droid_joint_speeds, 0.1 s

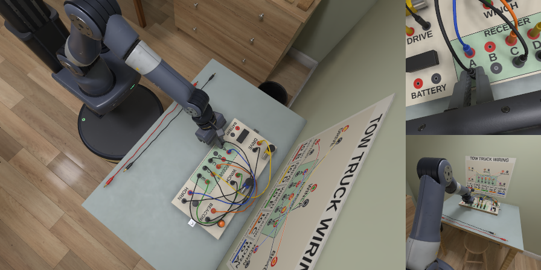R joints -9 41 79 -11 27 17, 673 74 57, 56 0 -83, 0 -100 0, 10. Torso joints 385. Base. Camera 708 -176 831, -13 29 -95, 80 59 7

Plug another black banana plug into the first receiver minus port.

[0.00, -0.09, 0.00, 0.04, 0.04, -0.04, 1.00, 0.000, 0.000, 0.000, 0.00]
